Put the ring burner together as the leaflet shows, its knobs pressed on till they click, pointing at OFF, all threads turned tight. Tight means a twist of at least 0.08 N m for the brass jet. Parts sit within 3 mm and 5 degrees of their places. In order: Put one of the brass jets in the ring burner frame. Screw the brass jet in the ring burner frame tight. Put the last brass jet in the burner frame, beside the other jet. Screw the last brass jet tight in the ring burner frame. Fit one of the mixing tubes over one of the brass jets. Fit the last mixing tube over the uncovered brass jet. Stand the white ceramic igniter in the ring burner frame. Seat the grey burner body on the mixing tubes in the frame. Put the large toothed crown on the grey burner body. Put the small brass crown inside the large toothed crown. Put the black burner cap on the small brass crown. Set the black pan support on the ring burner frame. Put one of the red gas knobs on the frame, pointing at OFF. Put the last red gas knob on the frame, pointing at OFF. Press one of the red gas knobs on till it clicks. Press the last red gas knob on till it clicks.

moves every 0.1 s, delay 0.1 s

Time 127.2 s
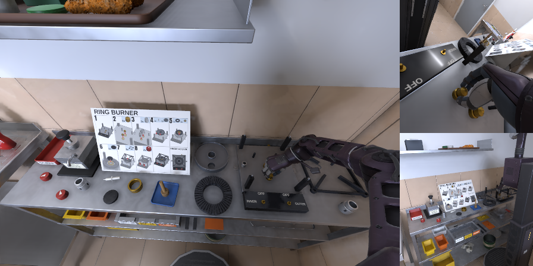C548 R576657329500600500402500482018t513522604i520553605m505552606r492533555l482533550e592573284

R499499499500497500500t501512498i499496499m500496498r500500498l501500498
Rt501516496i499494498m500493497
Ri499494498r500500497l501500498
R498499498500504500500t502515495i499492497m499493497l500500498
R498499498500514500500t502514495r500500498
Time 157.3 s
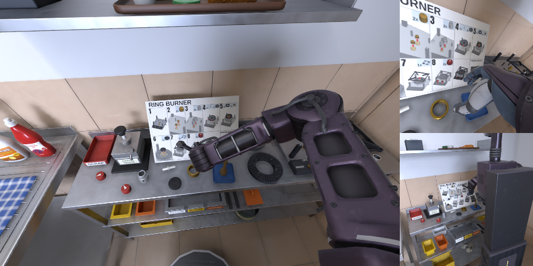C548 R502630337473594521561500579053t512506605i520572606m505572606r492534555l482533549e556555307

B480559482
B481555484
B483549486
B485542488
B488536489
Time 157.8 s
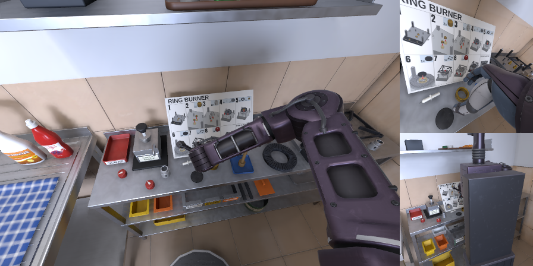C548 R502630337474594521561500579053t512506605i520572606m505572606r492534555l482533549e557555307

B491528491
B493521494
B495512497
hold
hold
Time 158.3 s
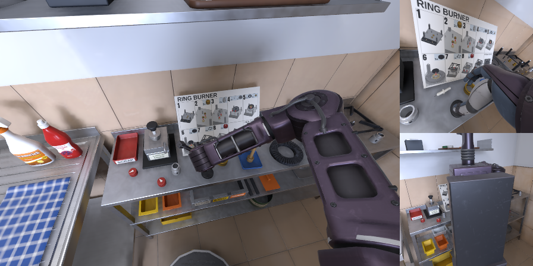C548 R502630337474594521561500579053t512506605i520572606m505572606r492534555l482533549e557555307

hold
hold
hold
hold
hold
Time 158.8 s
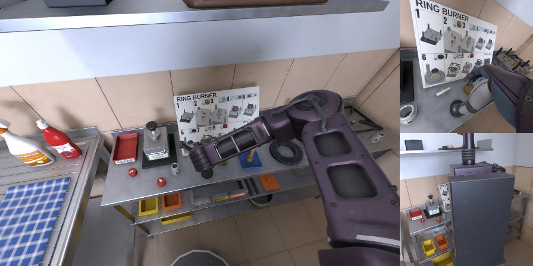C548 R502630337473594520561500579053t512506605i520572606m505572606r492534555l482533549e556555307

hold
R487508501501496502500
R473517502502492503500
R458527503502487505500e483534501
R451531505503484506500e484548497
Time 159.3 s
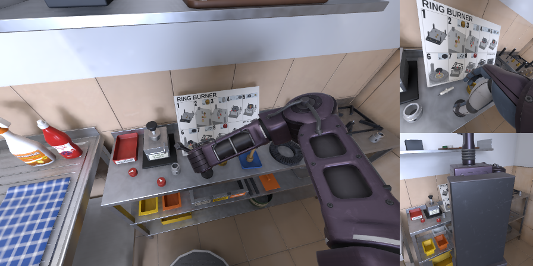C548 R498633338471593520557500582053t512506605i520572606m505572606r492534555l482533549e554557307

R448534505504483507500e484554493
R450534505504484507500e484555489
R460531503503487505500e486548487
R473526502502491504500e490539487
R486516501e495523491
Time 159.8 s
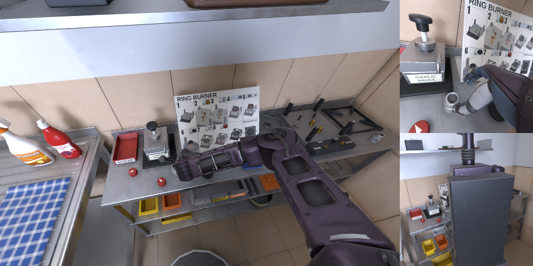C548 R475648340458589515536501593053t512506605i520572606m505572606r492534555l482533549e546580304

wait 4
R499500499
hold
hold
hold
R499508499
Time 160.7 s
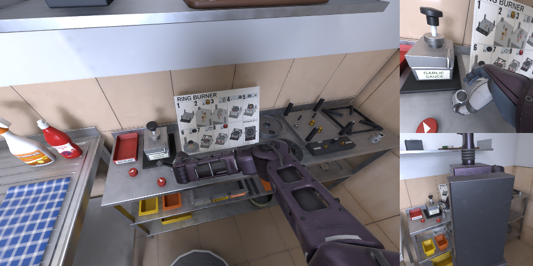C548 R472653341455588515532500595053t512506605i520572606m505572606r492534555l482533549e544586302

R499516499
R499523499
R499523499501499500500e497521489
R500522499e498521489
R500519499
